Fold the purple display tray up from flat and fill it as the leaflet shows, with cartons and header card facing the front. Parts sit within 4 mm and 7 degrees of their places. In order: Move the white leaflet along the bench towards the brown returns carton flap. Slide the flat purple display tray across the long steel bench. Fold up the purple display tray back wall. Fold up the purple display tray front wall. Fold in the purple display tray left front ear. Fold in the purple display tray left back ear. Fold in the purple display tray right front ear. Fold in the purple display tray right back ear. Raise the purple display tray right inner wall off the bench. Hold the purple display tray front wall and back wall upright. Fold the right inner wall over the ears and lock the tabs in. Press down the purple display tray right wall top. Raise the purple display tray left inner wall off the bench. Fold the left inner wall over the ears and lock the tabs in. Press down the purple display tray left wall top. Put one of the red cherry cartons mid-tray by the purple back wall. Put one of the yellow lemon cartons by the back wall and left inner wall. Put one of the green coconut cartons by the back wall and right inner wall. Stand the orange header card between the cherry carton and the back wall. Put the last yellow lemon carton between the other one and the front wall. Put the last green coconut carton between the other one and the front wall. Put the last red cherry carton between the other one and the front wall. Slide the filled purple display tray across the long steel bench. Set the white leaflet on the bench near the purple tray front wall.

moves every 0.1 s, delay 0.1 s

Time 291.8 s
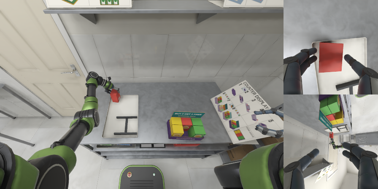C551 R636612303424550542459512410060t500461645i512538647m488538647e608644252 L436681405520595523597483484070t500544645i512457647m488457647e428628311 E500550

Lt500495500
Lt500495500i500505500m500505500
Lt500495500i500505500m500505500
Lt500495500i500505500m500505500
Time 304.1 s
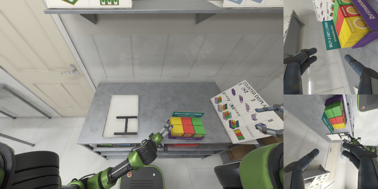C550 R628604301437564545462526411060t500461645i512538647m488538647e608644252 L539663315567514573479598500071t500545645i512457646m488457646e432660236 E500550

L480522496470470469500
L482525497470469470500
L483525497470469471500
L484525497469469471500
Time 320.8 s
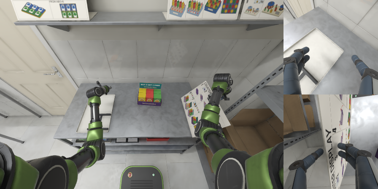C551 R643667372500600500400500500036t500473645i512526646m488526646e586636298 L415676401465578552579494561109t500564646i512437647m488437647e438653278 E500550

Rt500504500i500496500m500496500
Rt500504500i500496500m500496500
Rt500504500i500496500m500496500
Rt500504500i500496500m500496500
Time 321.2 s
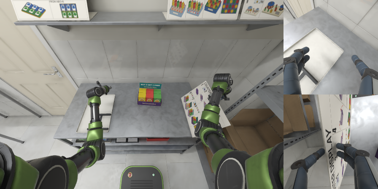C551 R643667372500600500400500500027t500477645i512521646m488522646e586636298 L415676401465578552579494561109t500564646i512437647m488437647e438653278 E500550

Rt500504500i500496500m500496500
Rt500504500i500496500m500496500
Rt500504500i500496500m500496500
Rt500504500i500496500m500496500
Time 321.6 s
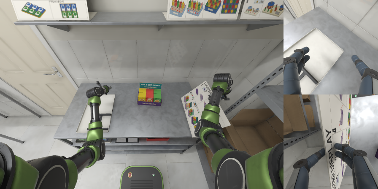C551 R643667372500600500400500500017t500482645i512516646m488517646e586636298 L415676401465578552579494561109t500564646i512437647m488437647e438653278 E500550

Rt500504500i500501500m500495500
Rt500504500i500501500m500495500
Rt500504500m500501500
Rt500504500m500501500
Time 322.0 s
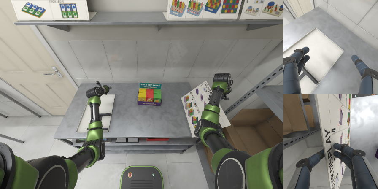C551 R643667372500600500400500500010t500487645i512515646m488513647e586636298 L415676401465578552579494561109t500564646i512437647m488437647e438653278 E500550

Rt500504500
Rt500504500
Rt500504500
Rt500508496i500493498m500492497
Rt500517490i500485494m500484494
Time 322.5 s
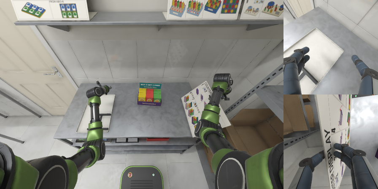C551 R643667372500600500400500500006t500492646i512516646m488514647e586636298 L415676401465578552579494561109t500564646i512437647m488437647e438653278 E500550

Rt500523485i500480491m500478490
R495496499
R488493500m500479490
R476488500
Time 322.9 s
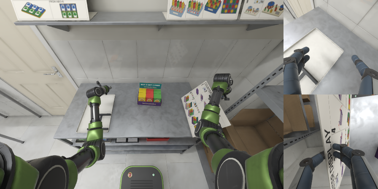C551 R643667372499600500400499500001t500495644i512512645m488512646e586636298 L415676401465578552579494561109t500564646i512437647m488437647e438653278 E500550

R462483501
R453472500
R451457500
R452445496503498498500
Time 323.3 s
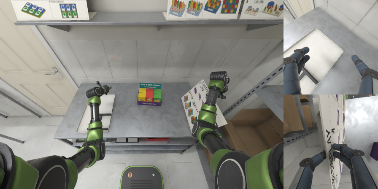C551 R633663372499600500400499500000t500496643i512512645m488511646e582638298 L415676401465578552579494561109t500564646i512437647m488437647e438653278 E500550

R451440490507495498500t500519489
R447443481512490497500
R444448473515486497500t500517490i500482491m500480490
R442453467516483496500
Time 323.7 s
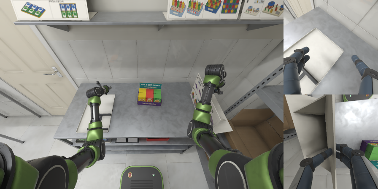C551 R618646370502600506400502496000t500498642i512512645m488511646e576639298 L415676401465578552579494561109t500564646i512437647m488437647e438653278 E500550

R442456464517481495500
R442459463516480495500
R441461464515478495500
R438466466512476495500
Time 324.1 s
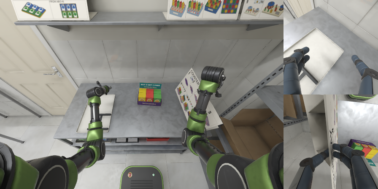C551 R600632361504597525403509478000t500497643i512512645m488511646e568647290 L415676401465578552579494561109t500564646i512437647m488437647e438653278 E500550

R434473469510474496500
R430481472506472496500
R427488476503471496500
R425493480501470496500
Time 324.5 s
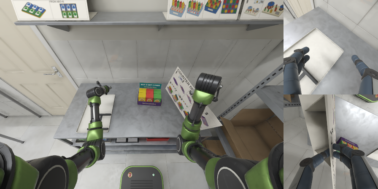C551 R580623351500593536413518454000t500497643i512511645m488511646e560651284 L415676401465578552579494561109t500564646i512437647m488437647e438653278 E500550

R424496483499469496500
R424498485498468496500
R424500487496467495500
R423503492494467494500
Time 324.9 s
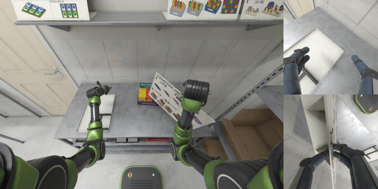C551 R557622346493594535433521429000t500496643i512511645m488511646e552653280 L415676401465578552579494561109t500564646i512437647m488437647e438653278 E500550

R423506498492467493500t500517490i500482492
R423509505489468492500
R423512510487469491500
R424514512485471490500
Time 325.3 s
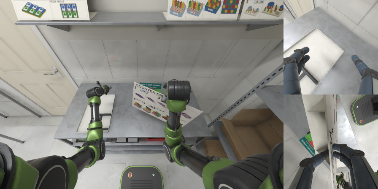C551 R533624344490597523464518409000t500496643i512511645m488511646e543652281 L415676401465578552579494561109t500564646i512437647m488437647e438653278 E500550

R426516513484472489500
R439519510486477491500
R459523507491484494500 L501499498
R479522503
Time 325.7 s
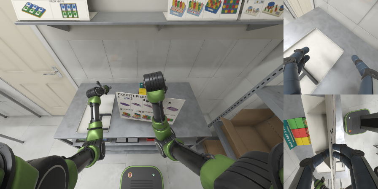C551 R510629348498600504494504400000t500496643i512511645m488511646e533646286 L416677401465578552579494561109t500564646i512437647m488437647e438653278 E500550

R492516500t500517491m500479490
R498508499500499500500
R500503499
hold
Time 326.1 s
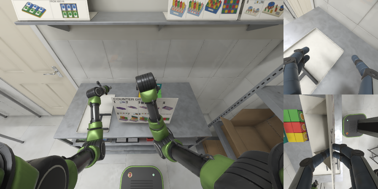C551 R504635349500600500501500400000t500496643i512511645m488510646e532647284 L416677401465578552579494561109t500564646i512437647m488437647e439653278 E500550

hold
hold
hold
hold
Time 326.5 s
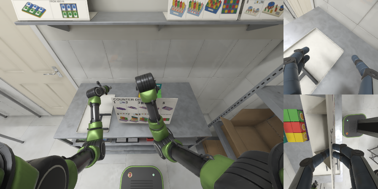C551 R504636349500600500502500400000t500496643i512511645m488510646e532647284 L416677401465578552579494561109t500564646i512437647m488437647e439653278 E500550

hold
R502498499
R503499499
hold
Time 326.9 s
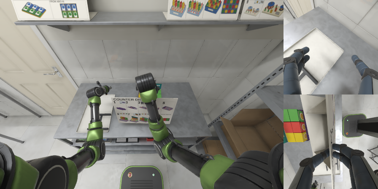C551 R504636349500600500502500400000t500496643i512511645m488510646e532647284 L416677401465578552579494561109t500564646i512437647m488437647e438653278 E500550

hold
hold
hold
R500512498500497501500
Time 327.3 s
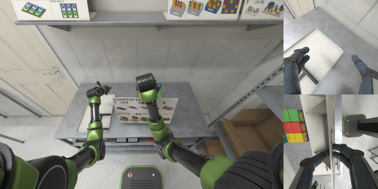C551 R505636349500600500502500400000t500496643i512511645m488510646e532647284 L416677401465578552579494561109t500564646i512437647m488437647e438653278 E500550

R499527498500495501500
R499541498
R500546498
R501542499501499501500
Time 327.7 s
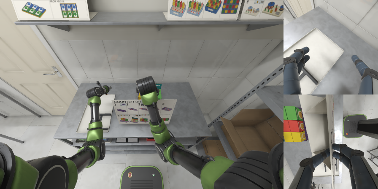C551 R504643349500600500505500400000t500496643i512511645m488510646e535650280 L416677401465578552579494561109t500564646i512437647m488437647e439653278 E500550

R501535499
R501526499
R501519500500500500500i500482491m500479489
R501513507498500500500
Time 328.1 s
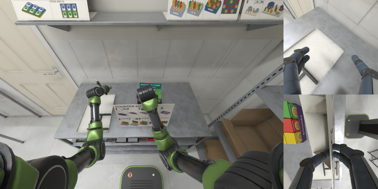C551 R504655349499600500506500400000t500496643i512511645m488510646e539654273 L416677401465578552579494561109t500564646i512437647m488437647e438653278 E500550

R500508517495500500500
R500506530492500500500t500517492
R500507541489500500500
R500511549486500499500
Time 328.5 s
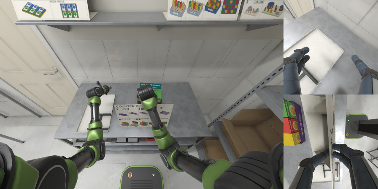C551 R504659353499600495506496400000t500496643i512511645m488510646e539653276 L416676401465578552579494561109t500564646i512437647m488437647e438653278 E500550

R501515553485500499500
R501518551485500499500
R501519545487500500500
R501514530491500500500
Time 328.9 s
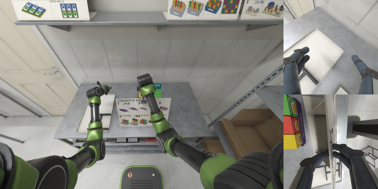C551 R504664369501598479506479402000t500496644i512511645m488510646e535644292 L416677401465578552579494561109t500564646i512437647m488437647e439653278 E500550

hold
R501503504
R501501499500500500500
hold
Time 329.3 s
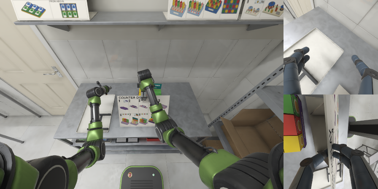C551 R503667376501596471506471405000t500495644i512511645m488510646e534638299 L416677401465578552579494561109t500564646i512437647m488437647e439653277 E500550

hold
hold
Rt500509496i500491496m500489495
Rt500501500i500499500m500499500
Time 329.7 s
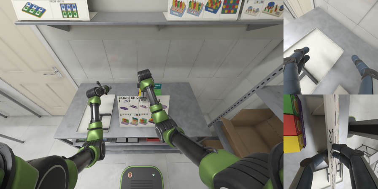C551 R503668377501596471506471405000t500495644i512511645m488509646e534638300 L416677401465578552579494561109t500564646i512437647m488437647e438653278 E500550

Rt500499500i500501500m500501500
Rt500498500i500503500m500503500
Rt500497499i500504499m500503499
R501499499t500489500i500508500m500508500
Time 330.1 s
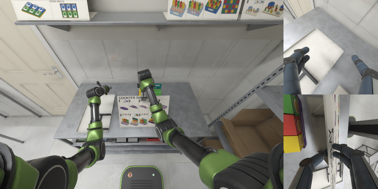C551 R503668377501596471506471405002t500493645i512512646m488512646e534638300 L416677401465578552579494561109t500564646i512437647m488437647e438653278 E500550

Rt500478500i500517501m500516500
Rt500476501i500520502m500519501
Ri500514501
Rt500492500i500506500
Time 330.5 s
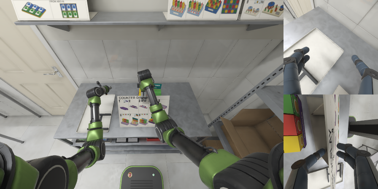C551 R503668377501596471506471405035t500474645i512527646m488525646e534638300 L416677401465578552579494561109t500564646i512437647m488437647e438653278 E500550

hold
hold
R501491502
R501476507
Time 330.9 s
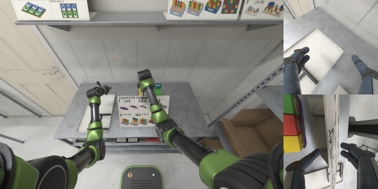C551 R503668377501596471506471405050t500466645i512533646m488533647e534638300 L416677401465578552579494561109t500564646i512437647m488437647e438653278 E500550

R500460502
R500449488
R500450472
R501459461
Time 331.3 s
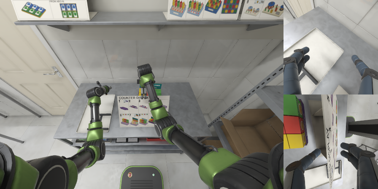C551 R503656376501596471506471404050t500466645i512533646m488533647e533635303 L416677401465578552579494561109t500564646i512437647m488437647e438653278 E500550

R501473464
R501486475
hold
R501499496
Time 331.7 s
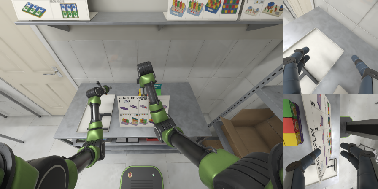C551 R503647367501596472506472404050t500466645i512533646m488533647e532637300 L416676401465578552579494561109t500564646i512437647m488437647e438653278 E500550

hold
hold
hold
hold
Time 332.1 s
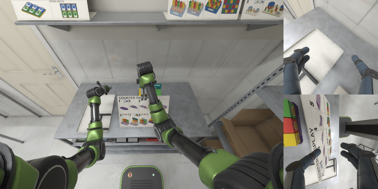C551 R503647366501596471506471405050t500466645i512533646m488533647e532637300 L416677401465578552579494561109t500564646i512437647m488437647e439653278 E500550

hold
hold
hold
hold
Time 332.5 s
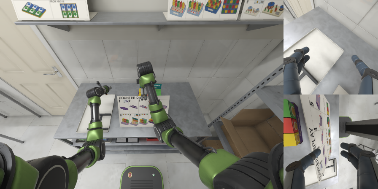C551 R503647366501596471506471405050t500466645i512533646m488533647e532637300 L416677401465578552579494561109t500564646i512437647m488437647e438653278 E500550

hold
hold
hold
hold
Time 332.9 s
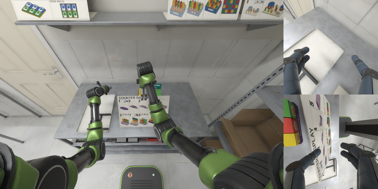C551 R503647366501596471506471405050t500466645i512533646m488533647e532637300 L416677401465578552579494561109t500564646i512437647m488437647e439653278 E500550

hold
hold
hold
hold
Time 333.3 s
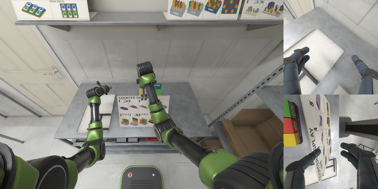C551 R503647366501596471506471405050t500466645i512533646m488533647e532637300 L416677401465578552579494561109t500564646i512437647m488437647e438653278 E500550

done
